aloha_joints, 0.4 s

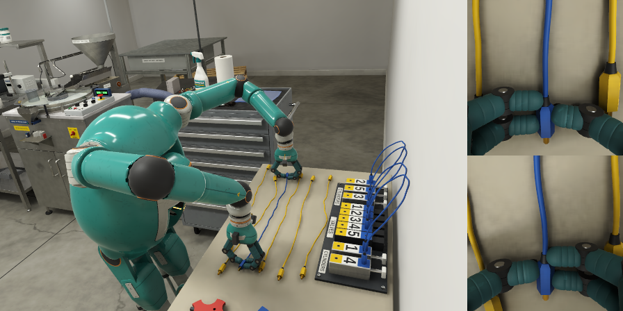R joints 109 49 -111 109 92 -59 82, 422 -137 -4, 1 -8 -100, 100 -7 2, 6, tips 0 -13 126, 12 9 127, -12 12 129. L joints 72 86 -78 109 85 -70 50, 417 389 -3, 1 7 -100, -99 -14 -2, 6, tips 0 13 127, 12 -9 128, -12 -11 129. Torso joints 468. Base. Camera 762 -878 737, -37 82 -43, 92 37 -10
[1.261, 1.499, -1.357, 1.894, 1.480, -1.223, 0.864, 0.05, 0.000, 0.013, 0.127, 0.012, -0.009, 0.128, -0.012, -0.011, 0.129, 1.896, 0.860, -1.939, 1.900, 1.609, -1.036, 1.436, 0.05, 0.000, -0.013, 0.126, 0.012, 0.009, 0.127, -0.012, 0.012, 0.129, 0.468, 0.000, 0.000, 0.000]

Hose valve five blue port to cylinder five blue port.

[1.275, 1.514, -1.346, 1.913, 1.499, -1.250, 0.865, 0.00, 0.000, -0.006, 0.115, 0.012, 0.007, 0.120, -0.012, 0.005, 0.120, 1.914, 0.873, -1.929, 1.916, 1.629, -1.058, 1.430, 0.00, 0.000, 0.004, 0.115, 0.012, -0.005, 0.120, -0.012, -0.005, 0.120, 0.468, 0.000, 0.000, 0.000]
